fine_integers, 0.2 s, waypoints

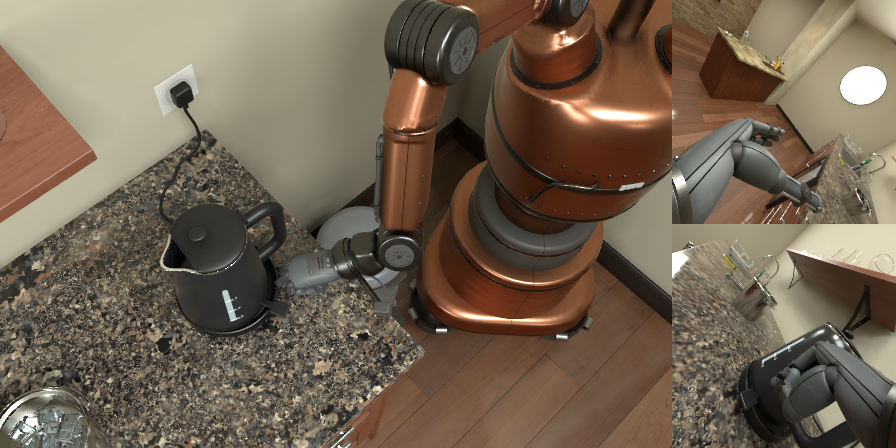R 462 -553 107, 8 -40 -92, 18 -90 40, 0, tips 18 37 67, 15 39 104, 5 37 62, -9 34 56. L 500 77 391, 21 -98 -6, -94 -22 25, 81, tips 13 10 103, 18 -89 104, 3 -89 105, -11 -90 102. Camera 881 -470 1171, -46 -1 -89, -5 100 1
46159,-55314,10729,27142,2702,533,0,1793,3716,6740,1460,3920,10429,505,3652,6241,-873,3367,5581,49956,7709,39069,15009,-9230,11517,8060,1260,1026,10333,1776,-8897,10428,332,-8946,10526,-1057,-9014,10208

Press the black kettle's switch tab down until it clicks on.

46107,-55307,10781,27145,2710,556,0,1822,3691,6771,1430,4033,10496,496,3669,6227,-875,3367,5571,49920,7699,39112,15007,-9233,11518,8060,1260,1026,10333,1776,-8897,10428,332,-8946,10526,-1057,-9014,10208
